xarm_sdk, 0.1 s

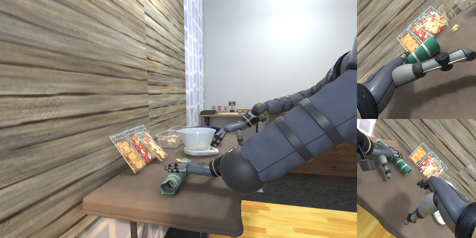R 491 -287 86, 22 10 -97, 89 40 24, 96, tips 15 -12 123, 21 105 124, 4 106 125, -12 107 122, -27 101 104. L 591 -56 -17, 49 1 -87, -87 0 -49, 96, tips 122 -1 34, 26 -144 96, 4 -153 102, -18 -146 97, -40 -125 83. Camera 257 674 337, 45 -89 -12, -90 -44 -3
right.set_servo_cartesian([490.8, -287.3, 85.7, 166.0, -0.1, 114.1])
right.set_gripper_position(850)
right.move_thumb(15.1, -12.4, 123.0)
right.move_index(20.7, 105.3, 124.3)
right.move_middle(3.6, 106.1, 125.3)
right.move_ring(-12.2, 106.5, 121.9)
right.move_little(-27.1, 101.2, 103.9)
left.set_servo_cartesian([590.6, -56.1, -16.6, -150.8, 0.7, -89.8])
left.set_gripper_position(850)
left.move_thumb(122.0, -1.0, 33.7)
left.move_index(26.4, -144.4, 95.9)
left.move_middle(4.2, -153.3, 101.9)
left.move_ring(-18.1, -145.7, 97.0)
left.move_little(-40.2, -125.2, 82.5)

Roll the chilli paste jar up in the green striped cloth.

right.set_servo_cartesian([491.7, -287.3, 85.3, 166.0, -0.1, 114.1])
right.move_thumb(15.1, -12.8, 122.6)
right.move_index(20.7, 106.0, 124.1)
right.move_middle(3.5, 106.3, 125.3)
right.move_little(-27.8, 104.1, 102.1)
left.set_servo_cartesian([622.2, -50.9, -25.9, -152.0, 0.0, -90.0])
left.move_thumb(122.1, -0.2, 33.2)
left.move_index(26.5, -143.5, 97.0)
left.move_middle(4.4, -153.8, 101.5)
left.move_ring(-18.1, -145.2, 97.7)
left.move_little(-39.8, -122.0, 86.3)
